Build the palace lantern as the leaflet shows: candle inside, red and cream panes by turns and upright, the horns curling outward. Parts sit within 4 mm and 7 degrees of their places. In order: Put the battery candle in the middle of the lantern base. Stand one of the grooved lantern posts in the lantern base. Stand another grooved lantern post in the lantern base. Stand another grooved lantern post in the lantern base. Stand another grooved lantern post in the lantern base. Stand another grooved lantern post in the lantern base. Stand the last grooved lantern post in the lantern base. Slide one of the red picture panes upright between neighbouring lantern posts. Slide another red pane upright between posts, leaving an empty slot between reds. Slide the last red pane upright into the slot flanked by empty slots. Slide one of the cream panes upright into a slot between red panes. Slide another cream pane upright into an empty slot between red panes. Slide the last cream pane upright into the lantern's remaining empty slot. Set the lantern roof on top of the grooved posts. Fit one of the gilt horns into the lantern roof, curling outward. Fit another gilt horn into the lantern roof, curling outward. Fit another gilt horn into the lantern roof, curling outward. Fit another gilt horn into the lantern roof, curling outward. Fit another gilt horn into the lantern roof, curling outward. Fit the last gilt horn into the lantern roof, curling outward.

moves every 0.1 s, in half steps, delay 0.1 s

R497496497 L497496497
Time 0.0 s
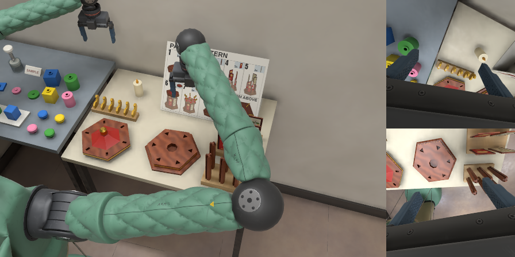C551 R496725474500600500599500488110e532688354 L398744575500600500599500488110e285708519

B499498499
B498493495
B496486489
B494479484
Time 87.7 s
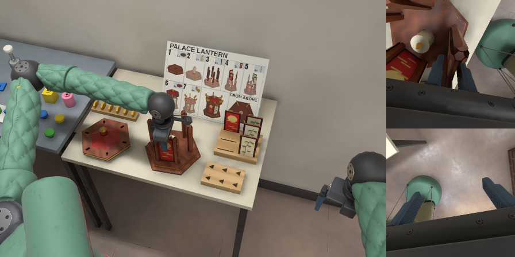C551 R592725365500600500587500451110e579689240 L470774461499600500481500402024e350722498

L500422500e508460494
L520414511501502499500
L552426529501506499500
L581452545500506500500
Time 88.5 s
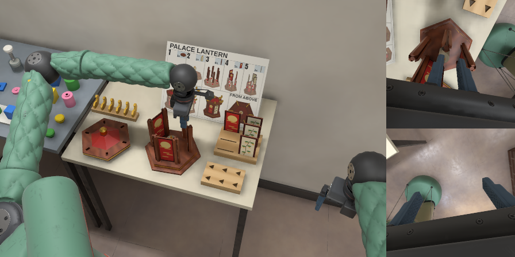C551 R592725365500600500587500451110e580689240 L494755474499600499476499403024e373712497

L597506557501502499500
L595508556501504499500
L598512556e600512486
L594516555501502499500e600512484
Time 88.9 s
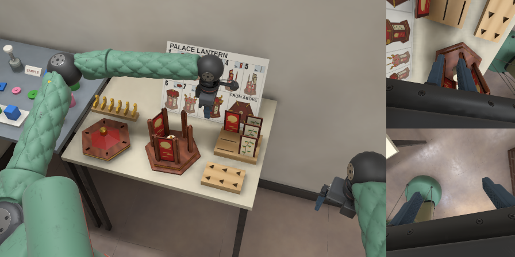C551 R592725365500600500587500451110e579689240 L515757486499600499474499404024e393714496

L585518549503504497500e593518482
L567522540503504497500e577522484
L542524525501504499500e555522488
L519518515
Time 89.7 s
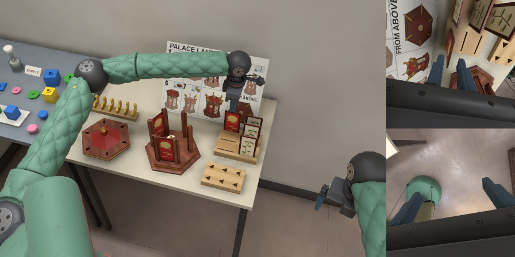C551 R592724365500600500587500451110e579689240 L534763496499600500471499404024e407718493

L499514504501502499500
L499536507
L499562504500500497500
L499576501e510542504
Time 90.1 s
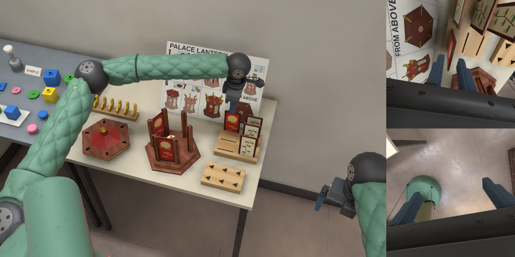C551 R592725365500600500587500451110e579689240 L534769497500600500470500405024e407722494

L497568500
L497540497
L497518497
hold
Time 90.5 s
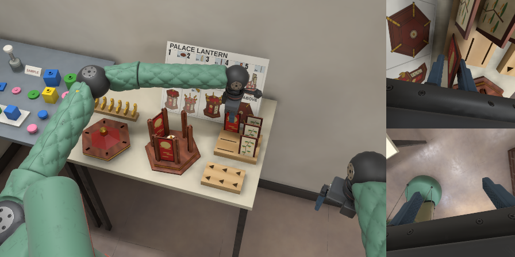C551 R592725365500600500587500451110e579689240 L534782497500600500470500405024e407727494

hold
L497496500500500500476
hold
hold
hold
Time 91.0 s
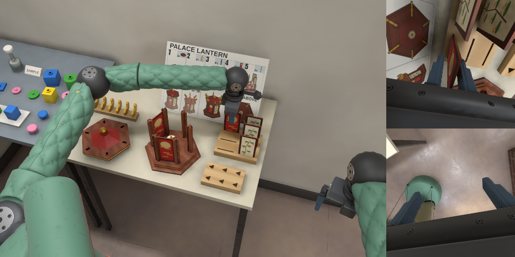C551 R592725365500600500587500451110e579689240 L534782498500600500470500404014e407727494

hold
hold
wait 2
L499482499
L499466499
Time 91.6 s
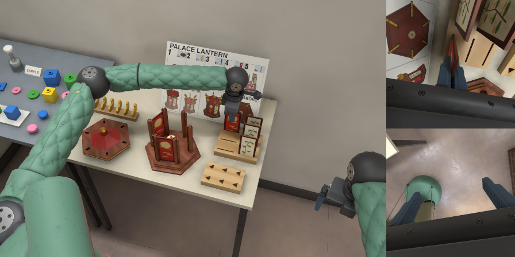C551 R592725365500600500587500451110e579689240 L534781498500600500470500404003e407726494

L496450499500506500500
L490444496500514500500
L476432491499524499500e490474499
L458424486498532496500e472470504
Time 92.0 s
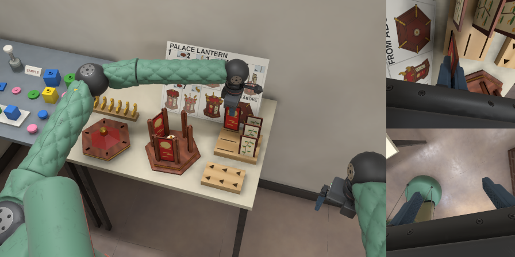C551 R592725365500600500587500451110e579689240 L532770497501600500461500408003e405721494

L438416481498534496500
L428414477497532497500
L424412476499532499500
L423416475497532500500e448472503
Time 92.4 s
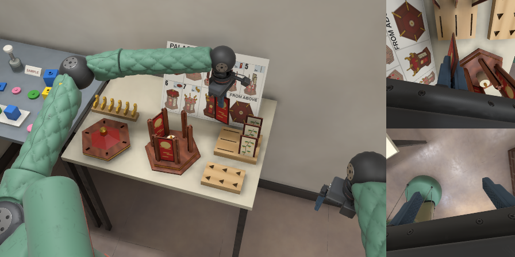C551 R592724365500600500587500451110e579689240 L518752492503600499440501420003e391715496

L421416473496536499500e446472502
L421416473496536499500
L420418475496536499500
L421426476497536500500
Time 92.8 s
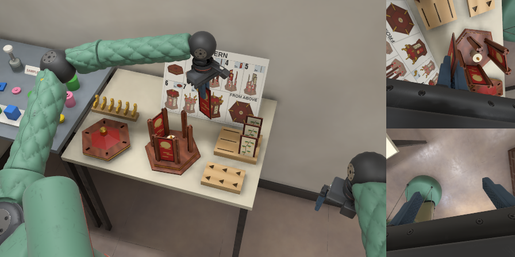C551 R592724365500600500587500451110e579689240 L500733486504600495419500441003e377709497

L428448477497538500500
L443472479496538499500e466502501
L463502487496534499500e480514504
L479520494497528500500
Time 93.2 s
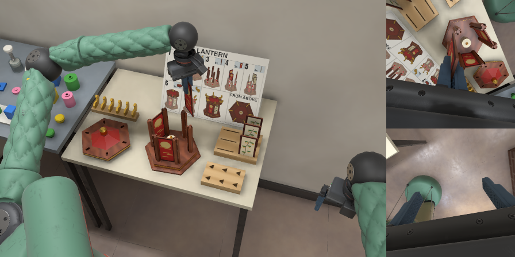C551 R592724365500600500587500451110e579689240 L490729483503600492407500464003e367709497

L490532496497518500500
L496530499
L496516499
L497502497
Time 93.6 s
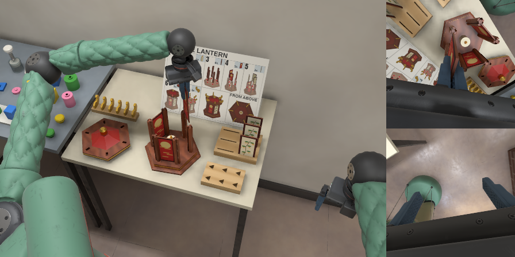C551 R592725365500600500587500451110e579689240 L489735483502600491405500469003e366713498

hold
hold
hold
L496502502
L496504502501498499500
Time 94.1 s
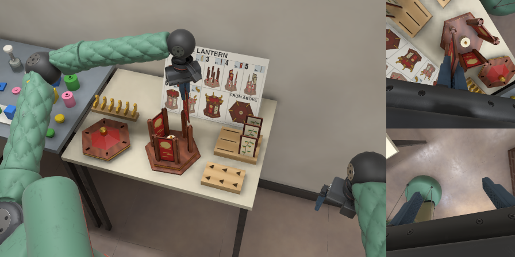C551 R592725365500600500587500451110e579689240 L489735483502600491405500469003e366714498

L497506500
L497504500
L497506500
L496508502
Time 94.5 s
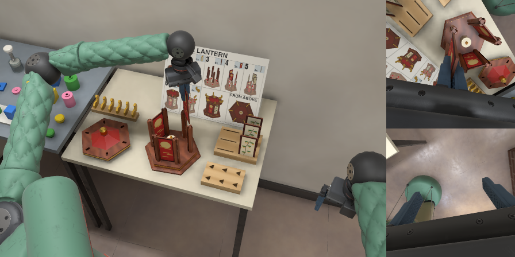C551 R592725365500600500587500451110e579689240 L489736483503600492405500468003e366715498

L494510503
L494508503
L497508500
L498506496501500501500
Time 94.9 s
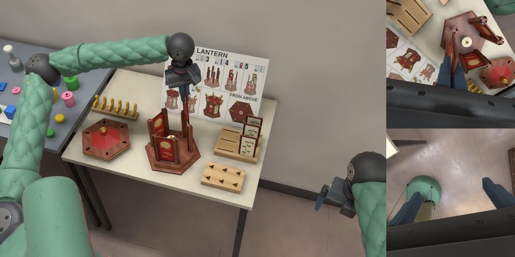C551 R592725365500600500587500451110e579689240 L489739484503600492405500468003e365716498

L498504496
hold
hold
hold
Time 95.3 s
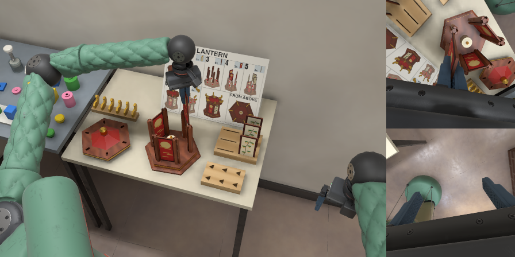C551 R592725365500600500587500451110e579689240 L489740483502600492405500468003e366716498

L498504496506500500500
L500516492510500501500
L498532490511500502500e510504501
L498546493509500503500e509512503
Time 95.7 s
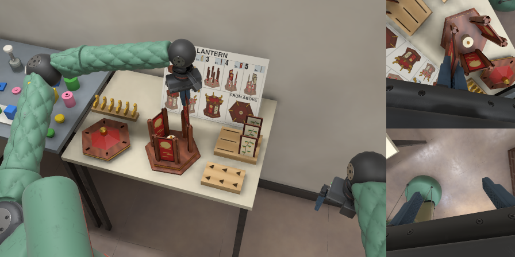C551 R592725365500600500587500451110e579689240 L489746482501600499405500468003e366716498

L498564496e506528505
L497574497e504540507
L496582499e502546507
L497580500e502548507
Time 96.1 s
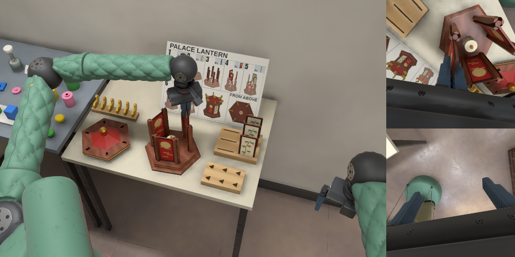C551 R592725365500600500587500451110e579689240 L489762482500600500405500468003e365723499

L499572499e506542505
L499562499e504534504
L497546497
L497528497
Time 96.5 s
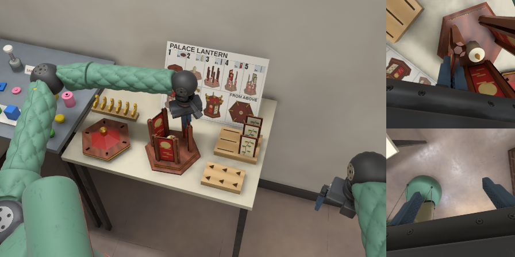C551 R592725365500600500587500451110e579689240 L489774482501600500405500469003e365730500

L497512500
hold
hold
L497500500500500500521
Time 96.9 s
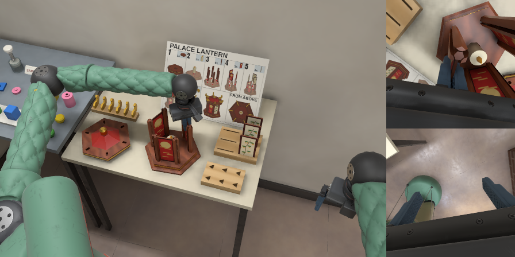C551 R592725365500600500587500451110e579689240 L489775482501600500405500468003e365731500

hold
hold
hold
L497494497
